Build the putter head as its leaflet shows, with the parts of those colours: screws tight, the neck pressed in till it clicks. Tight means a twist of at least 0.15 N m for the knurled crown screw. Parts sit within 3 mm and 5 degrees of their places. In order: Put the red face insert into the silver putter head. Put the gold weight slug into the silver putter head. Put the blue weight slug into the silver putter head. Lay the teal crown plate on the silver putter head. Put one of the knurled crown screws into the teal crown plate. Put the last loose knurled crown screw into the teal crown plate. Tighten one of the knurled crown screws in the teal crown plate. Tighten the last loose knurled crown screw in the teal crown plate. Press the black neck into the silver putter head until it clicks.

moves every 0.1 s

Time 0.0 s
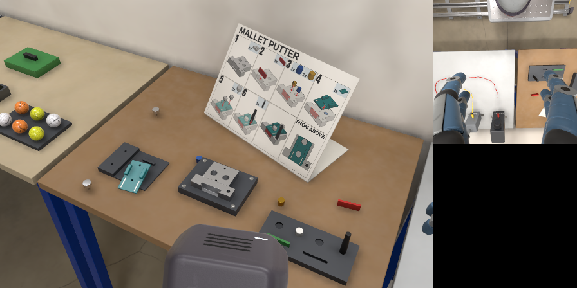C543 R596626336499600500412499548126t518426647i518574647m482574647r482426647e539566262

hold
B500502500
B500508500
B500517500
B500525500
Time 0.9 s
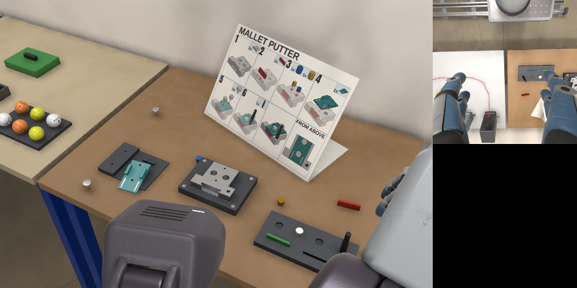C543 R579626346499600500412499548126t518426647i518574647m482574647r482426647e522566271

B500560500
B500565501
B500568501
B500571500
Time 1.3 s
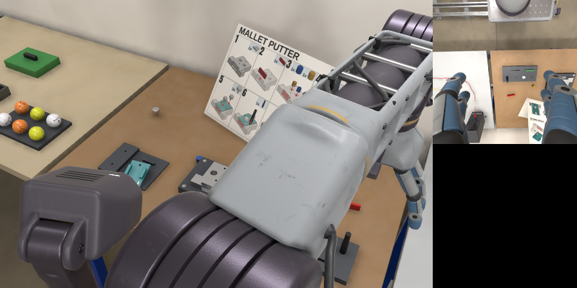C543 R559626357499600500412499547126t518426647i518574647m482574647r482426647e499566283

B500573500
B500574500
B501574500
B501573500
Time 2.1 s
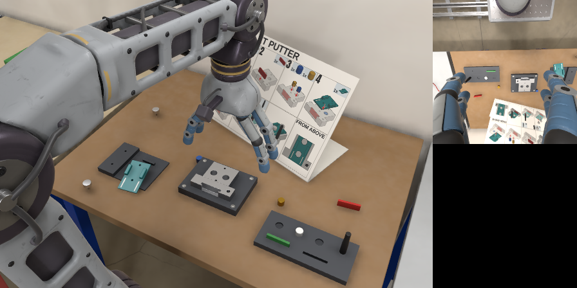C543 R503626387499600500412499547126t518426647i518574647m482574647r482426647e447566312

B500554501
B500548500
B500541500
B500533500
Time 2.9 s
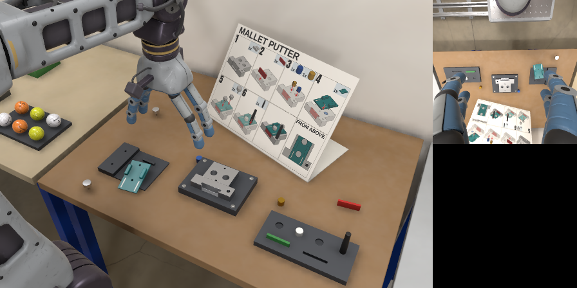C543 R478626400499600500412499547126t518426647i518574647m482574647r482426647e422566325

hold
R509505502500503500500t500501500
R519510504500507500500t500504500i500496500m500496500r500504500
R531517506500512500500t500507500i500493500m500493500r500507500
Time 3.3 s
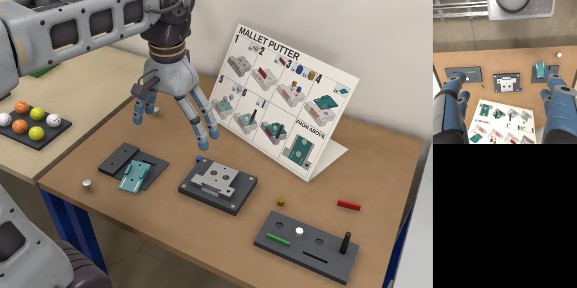C543 R482628401499600500414499551126t518428647i518573647m482573647r482427647e423565328

R539521507500515500500t500510500i500490500m500490500r500510500
R544525509500517500500t500510500i500490500m500490500r500510500
R546525509500517499500t500509500i500489500m500489500r500511500
R547525510500518499500t500506500i500489500m500489500r500511500
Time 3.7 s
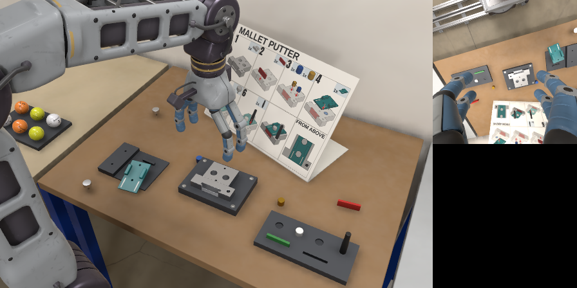C543 R500638405499600501428499570104t518440647i518560647m482560647r482440647e433564340

R548526510500518499500t500505500i500489500m500489500r500511500
R548526510500518499500t500505500i500489500m500489500r500511500
R547526510500518499500t500506500i500489500m500489500r500511500
R547525510500518499500t500507500i500489500m500489500r500511500
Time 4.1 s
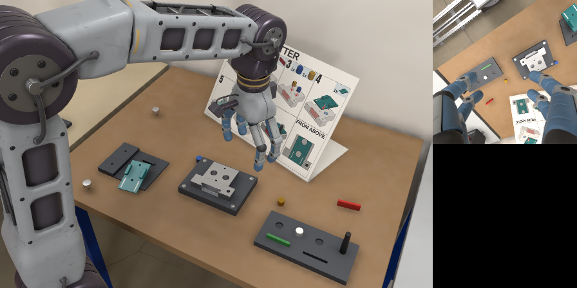C543 R520648409499600500449499586084t518447647i518547647m482547647r482453647e448565352

R547525510500518500500t500508500i500489500m500489500r500511500
R547525510500518500500t500509500i500489500m500489500r500511500
R547526510500518499500t500509500i500488500m500488500r500512500
R547526509500518499500t500509500i500488500m500488500r500512500
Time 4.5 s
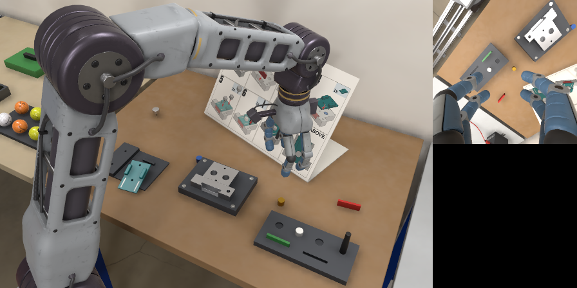C543 R539659413499600500473500596061t518457647i518534647m482534647r482466647e465571363

R547526510500517499500t500509500i500488500m500488500r500512500
R547526510500517499500t500510500i500494500m500494500r500506500
R547525510500518499500t500510500i500495500m500495500r500505500
R547526509501518499500t500511500
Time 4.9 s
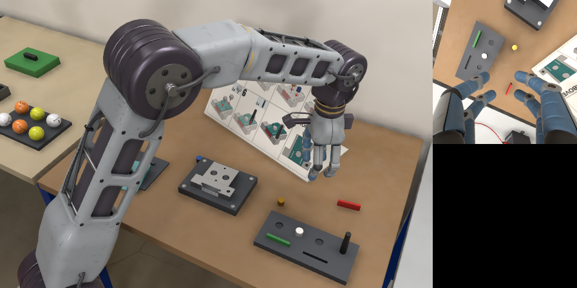C543 R559669417499600500498500600039t518469647i518524647m482524647r482476647e482580371

R547527510501518499500t500504499i500493498m500493498r500507498
R543531509500518499500t500512496i500481493m500481493r500519493
R538536508500517500500t500503500i500501500m500501500r500499500
R527542506500514500500t500505499i500496499m500496499r500504499
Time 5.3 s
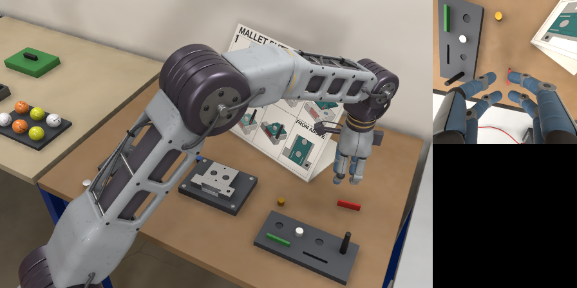C543 R577682421499600500524500597016t518480645i518512643m482512643r482488643e499593377

R518545504500511499500t500498502i500510503m500510503r500490503
R509538502
R503528500501502499500
R500514500
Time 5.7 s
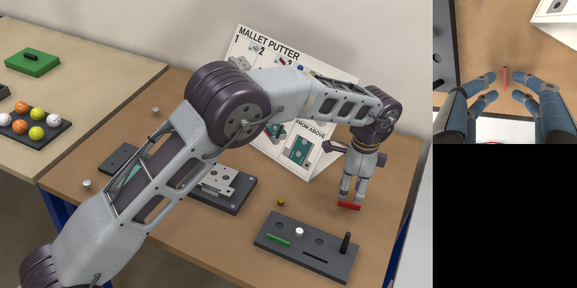C543 R582698422499600500533500594027t518478647i518521646m482521646r482479646e505601380

R499505500
hold
R500500500
R501501500t500502500i500499500m500499500r500501500
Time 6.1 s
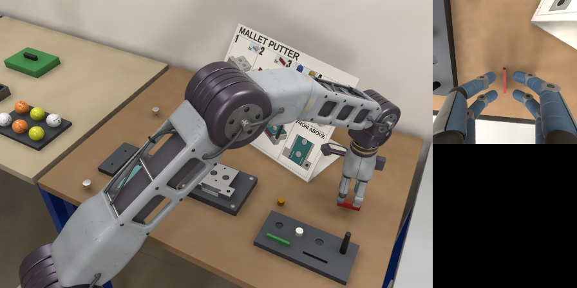C543 R582699422499600501534499594027t518478647i518521646m482521646r482479646e506601380

R503507499t500501500
R504513498t500509497i500488496m500488496r500512496
R503517498t500502500i500499500m500499500r500501500
R501515499t500502500i500499500m500499500r500501500
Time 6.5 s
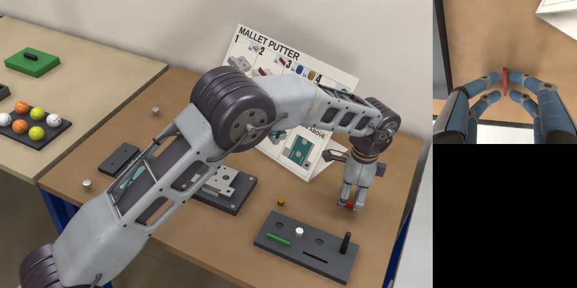C543 R584705421499600501534499594017t518483646i518516645m482516645r482484645e507604381

R500510500t500509497i500487496m500487496r500513496
R500503500t500499500i500501501m500501501r500499501
hold
Rt500494502m500508503r500492503
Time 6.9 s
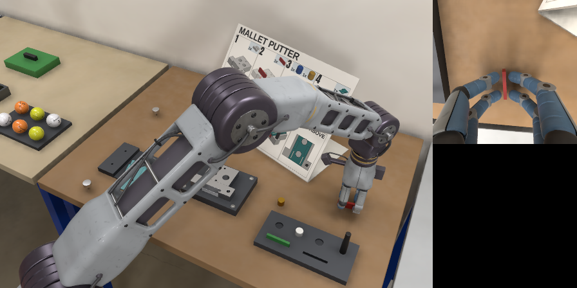C543 R584706421499600501534499594017t518483646i518516646m482516646r482484646e508604381

Rt500500501i500501501m500501501r500499501
Rt500503501i500496501m500496501r500504501
R500501500t500504500
Rt500505500i500495500m500495500r500505500
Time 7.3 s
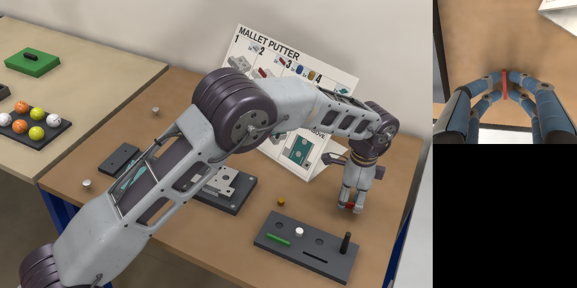C543 R584706421499600501534499594012t518486647i518514647m482514647r482486647e508604381

Rt500505500i500494500m500494500r500506500
Rt500505500i500494500m500494500r500506500
Rt500505500i500495500m500494500r500506500
Rt500501500i500498499m500498499r500502499
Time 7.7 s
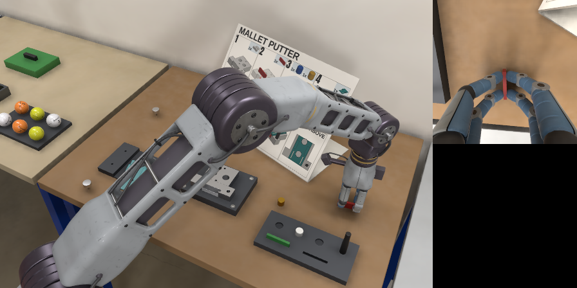C543 R584706421500600501534499594003t518490647i518510648m482510648r482490648e508605381

Rt500504498i500492496m500492496r500508496
R500499500t500508496i500486493m500486493r500514493
R500490500t500512494i500483491m500482491r500518491
R498479500500501500500i500484492m500483492
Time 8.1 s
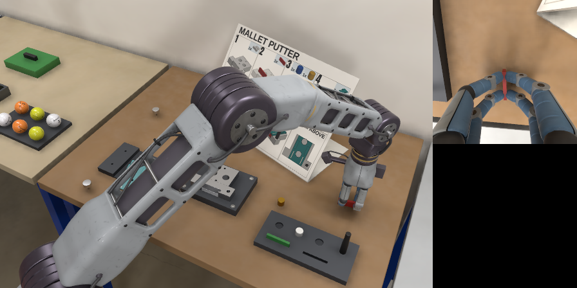C543 R584704421500600501534499594001t518491646i518508646m482508646r482492646e508604381

R489468501500502500500
R477463503500502500500t500510495
R462470504499502500500
R452484505499503501500
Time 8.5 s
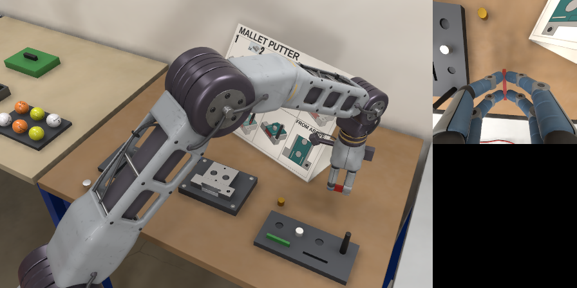C543 R572691422500600500537500593001t518491646i518508646m482508646r482492646e499594379

R446493506500503501500
R445497506500502500500
R444499506500502500500
R444500506500503501500
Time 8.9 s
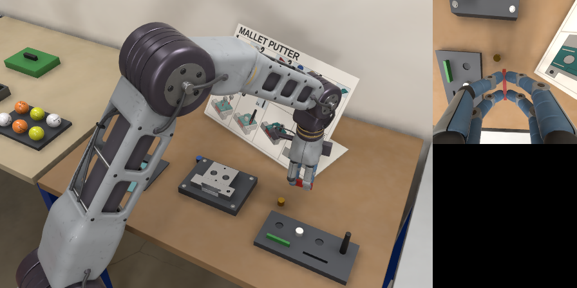C543 R549690425500600500540500592001t518491646i518508646m482508646r482492646e484583377

R444499505500503501500
R444500506500503501500
R444500506
R445500506500502500500
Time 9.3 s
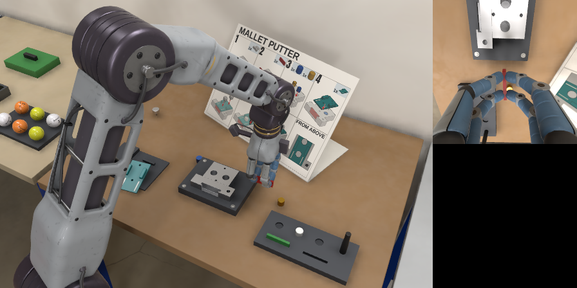C543 R526690427500600500543500590001t518491646i518508646m482508646r482492646e470576374

R445499505500503500500
R445500506500503501500
R446502506500502501500
R450505505500502501500
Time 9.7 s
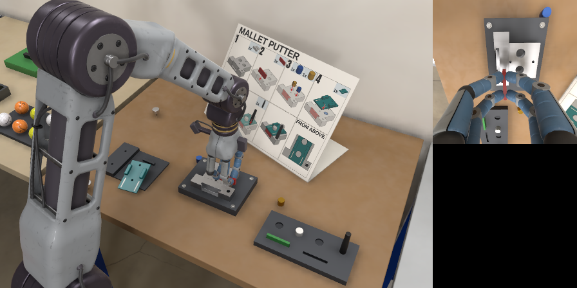C543 R503691430500600500547500588001t518491646i518508646m482508646r482492646e458571371

R464510503
R480514502
R492511501
hold
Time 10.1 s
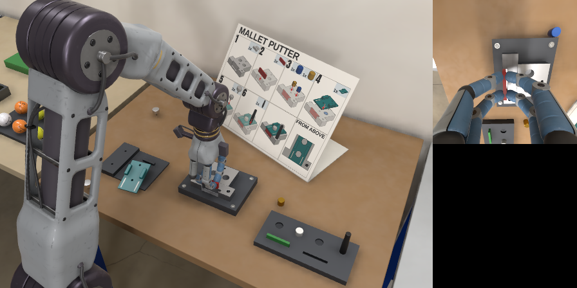C543 R495695430499600500548500588001t518491646i518508646m482508646r482492646e455571372

hold
hold
R501501500
R503502500500501500500
R504503500
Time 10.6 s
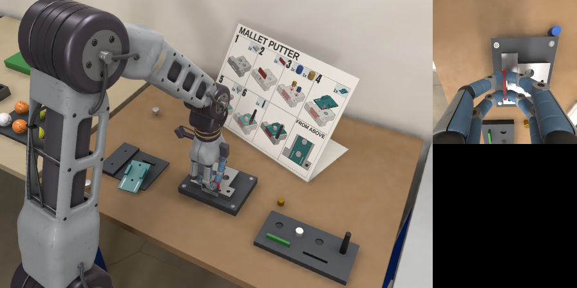C543 R496696431499600500548500587001t518491646i518508646m482508646r482492646e456571373

R503504500499501500500
R502505500
R501505500
R500505500
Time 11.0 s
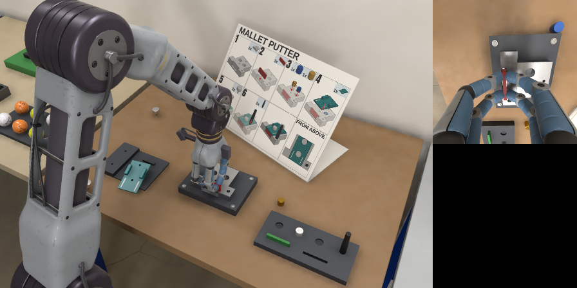C543 R497698430499600499549501587001t518491646i518508646m482508646r482492646e457572374

R500505500
hold
hold
hold
Rt500506498i500492497m500491496r500510496
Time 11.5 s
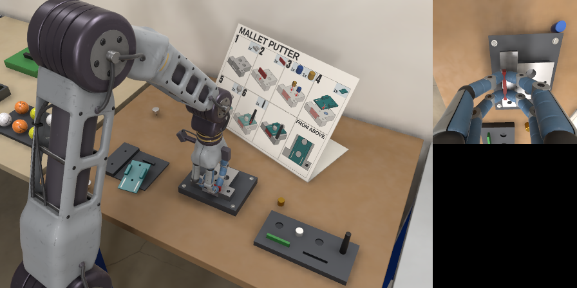C543 R497699430499600499549501587001t518491646i518508646m482508646r482492646e457572375

R500501500t500501500i500499500m500499500r500501500
Rt500499500i500501500m500501500r500499500
hold
Rt500499499i500501499m500501499r500500499
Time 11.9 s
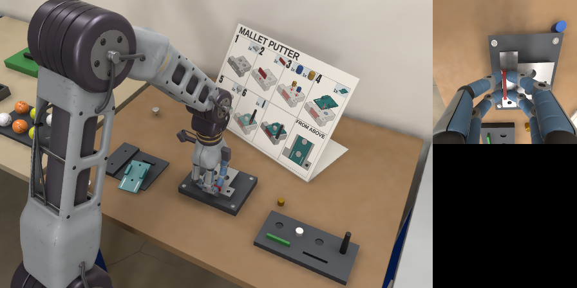C543 R497699431499600499549501587005t518489646i518510647m482510647r482490647e457572375

Rm500501500r500499500
Rt500496500i500504500m500505500r500496500
R500498500t500492500i500509500m500509500r500491500
R501491500t500489501i500512501m500514500r500489500
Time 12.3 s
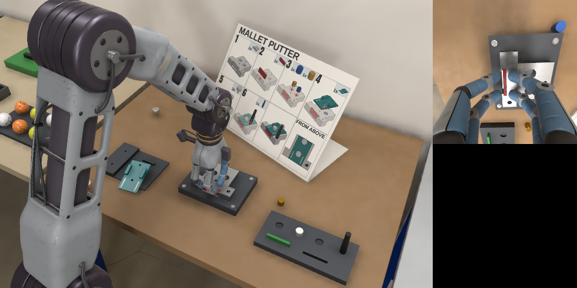C543 R497698430499600499549501587016t518484646i518515646m482516646r482485647e457572375

R505484499500498500500t500488500i500513500m500513500r500488500
R518482498500493500500t500490500i500511500m500510500r500489500
R533485497500489500500t500494500i500507500r500493500
R544491495500487500500
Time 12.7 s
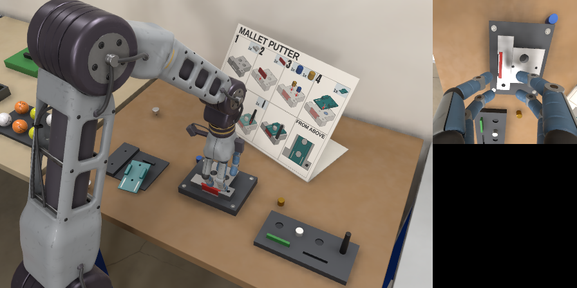C543 R504692430499600499541501591038t518473646i518527646m482527647r482473647e458571372

R548496494501486500500
R550500494500485500500
R550501494500485499500
R550501494500485499500
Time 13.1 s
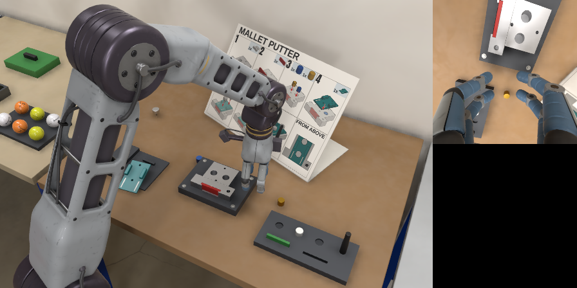C543 R524691427499600500521500598040t518472647i518528647m482528647r482472647e468575374

R549502494501485499500
R546509495500486499500
R539516495500487499500
R525520497500492499500
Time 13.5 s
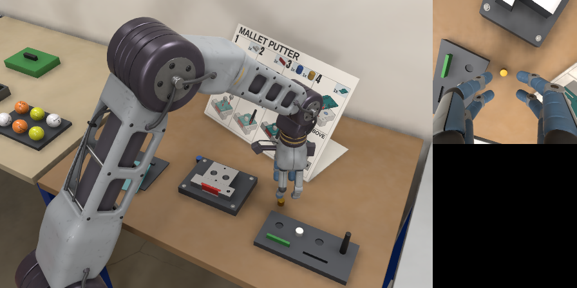C543 R544696425499600501499499600040t518472647i518528647m482528647r482472647e480581377

R511519499
R502512500500499500500
hold
hold
hold
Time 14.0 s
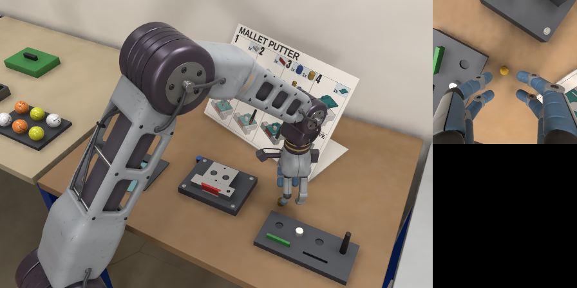C543 R546700425499600501497499600040t518472647i518528647m482528647r482472647e484584379

R500507499t500502500i500498500m500498500r500502500
R500514499t500505500i500495500m500495500r500505500
R500518500
R500515500t500502499i500496499m500496499r500504499
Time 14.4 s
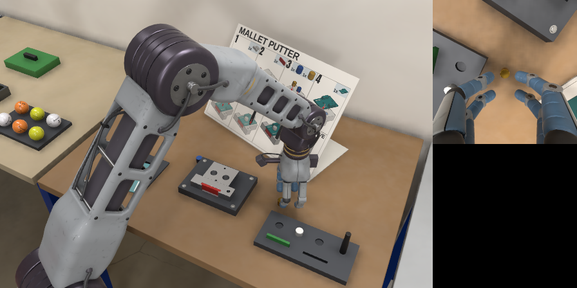C543 R546704424500600501497499600032t518476647i518524647m482524647r482476647e485585380

R500510500t500506498i500491497m500491497r500510497
R500503500t500501500i500499500m500499500r500502500
Rt500504500i500494499m500494499r500506499
Rt500498502i500504502m500503502r500496502
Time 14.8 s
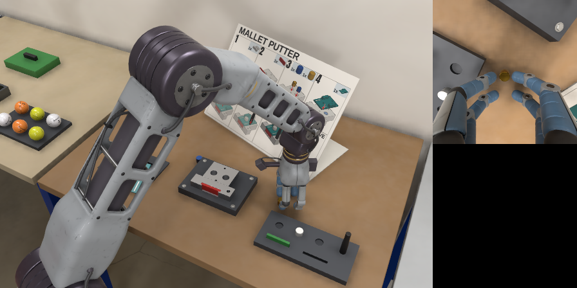C543 R546707424500600501497499600023t518480646i518519645m482519645r482482646e486586380

Rt500499501i500501501m500501501r500500501
R500501500t500502501i500499501m500499501r500502501
Rt500505500i500496500m500496500r500505500
Rt500506500r500505500
Rt500506500i500496500m500496500r500505500
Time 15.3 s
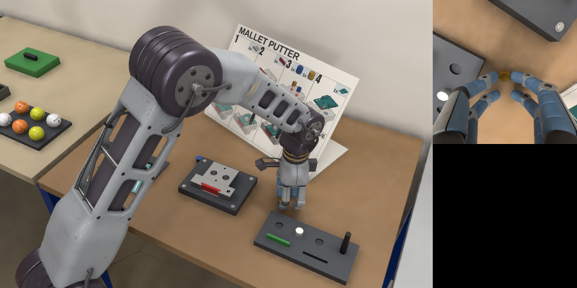C543 R546707424500600501497499600018t518483647i518517646m482517646r482484647e486586381

Rt500505500i500496500m500496500
Rt500501500i500499501m500496501
Rt500503498i500496498m500497499r500504498
Rt500507497i500490496m500493497r500508496
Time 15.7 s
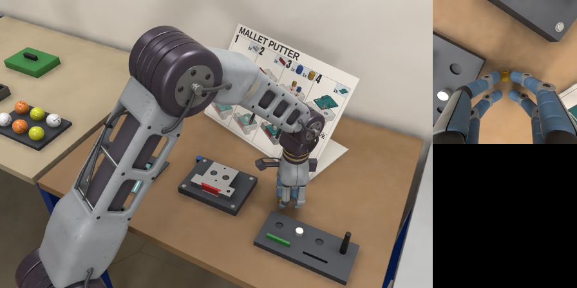C543 R546707424500600501497499600016t518485647i518517647m482513647r482488646e486586381

R500499500t500510496i500486494m500490495r500512495
R499492500500501500500
R498482501500502499500t500510496i500486495m500494497
R493470503500505499500r500505498
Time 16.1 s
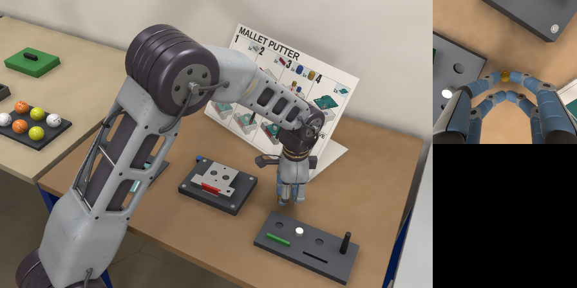C543 R546704424500600501499499600013t518487646i518515646m482508644r482495643e485585380

R485465506500507500500
R473469511500509500500
R462480516500509501500
R455490518500510501500
